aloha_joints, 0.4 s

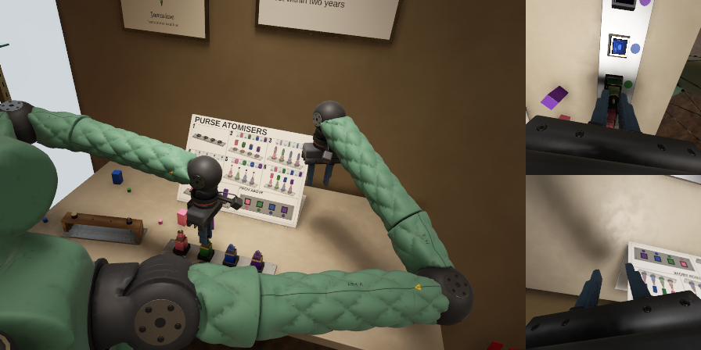R joints -24 82 45 114 92 -112 20, 529 -665 1032, 0 0 -100, 0 100 0, 40. L joints 99 -7 -93 110 -83 84 -5, 424 -327 934, 0 0 -100, -86 51 0, 16. Torso joints 564. Base. Camera -342 -317 1638, 82 -17 -54, -16 -99 6
[1.736, -0.115, -1.616, 1.913, -1.446, 1.458, -0.090, 0.15, -0.419, 1.431, 0.792, 1.998, 1.598, -1.952, 0.351, 0.37, 0.564, 0.000, 0.000, 0.000]

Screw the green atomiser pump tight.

[1.701, -0.112, -1.596, 1.914, -1.472, 1.488, -0.931, 0.08, -0.419, 1.431, 0.791, 1.998, 1.597, -1.951, 0.351, 0.37, 0.565, 0.000, 0.000, 0.000]
